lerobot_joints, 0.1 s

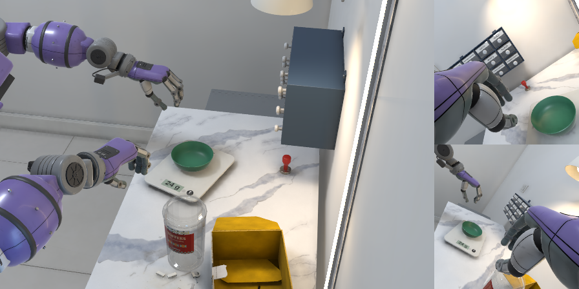R joints 151 33 -95 110 93 -31 21, 500 106 262, 17 38 -91, 36 83 42, 26, tips 15 26 124, 21 67 125, 4 67 125, -12 68 121. L joints 94 113 -64 108 110 -18 -11, 489 512 171, 45 -1 -89, -89 2 -45, 24, tips 15 -27 124, 21 -67 126, 4 -66 125, -13 -67 122. Torso joints 251. Camera 806 -717 1000, -12 79 -61, 99 16 1
{"right_j1.pos": 150.9, "right_j2.pos": 32.6, "right_j3.pos": -94.5, "right_j4.pos": 110.4, "right_j5.pos": 93.4, "right_j6.pos": -30.9, "right_j7.pos": 20.7, "right_grip.pos": 27, "right_thumb_x.pos": 15.1, "right_thumb_y.pos": 26.5, "right_thumb_z.pos": 124.3, "right_index_x.pos": 21.2, "right_index_y.pos": 67.2, "right_index_z.pos": 125.5, "right_middle_x.pos": 4.0, "right_middle_y.pos": 67.2, "right_middle_z.pos": 125.5, "right_ring_x.pos": -12.5, "right_ring_y.pos": 67.8, "right_ring_z.pos": 121.3, "left_j1.pos": 94.0, "left_j2.pos": 112.8, "left_j3.pos": -63.6, "left_j4.pos": 108.2, "left_j5.pos": 110.1, "left_j6.pos": -18.3, "left_j7.pos": -10.8, "left_grip.pos": 25, "left_thumb_x.pos": 14.9, "left_thumb_y.pos": -27.3, "left_thumb_z.pos": 124.3, "left_index_x.pos": 21.3, "left_index_y.pos": -66.5, "left_index_z.pos": 125.5, "left_middle_x.pos": 3.9, "left_middle_y.pos": -66.2, "left_middle_z.pos": 125.0, "left_ring_x.pos": -12.9, "left_ring_y.pos": -66.7, "left_ring_z.pos": 121.5, "t1.pos": 250.6}

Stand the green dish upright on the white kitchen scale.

{"right_j1.pos": 150.9, "right_j2.pos": 32.6, "right_j3.pos": -94.5, "right_j4.pos": 110.3, "right_j5.pos": 93.4, "right_j6.pos": -30.9, "right_j7.pos": 20.7, "right_grip.pos": 27, "right_thumb_x.pos": 15.2, "right_thumb_y.pos": 26.4, "right_thumb_z.pos": 124.3, "right_index_x.pos": 21.2, "right_index_y.pos": 67.3, "right_index_z.pos": 125.5, "right_middle_x.pos": 4.0, "right_middle_y.pos": 67.4, "right_middle_z.pos": 125.5, "right_ring_x.pos": -12.5, "right_ring_y.pos": 67.8, "right_ring_z.pos": 121.2, "left_j1.pos": 95.6, "left_j2.pos": 112.6, "left_j3.pos": -63.3, "left_j4.pos": 106.9, "left_j5.pos": 111.9, "left_j6.pos": -20.6, "left_j7.pos": -12.8, "left_grip.pos": 25, "left_thumb_x.pos": 15.2, "left_thumb_y.pos": -27.6, "left_thumb_z.pos": 125.0, "left_index_x.pos": 21.2, "left_index_y.pos": -66.6, "left_index_z.pos": 125.5, "left_middle_x.pos": 3.9, "left_middle_y.pos": -66.2, "left_middle_z.pos": 124.9, "left_ring_x.pos": -12.8, "left_ring_y.pos": -67.5, "left_ring_z.pos": 121.6, "t1.pos": 250.6}
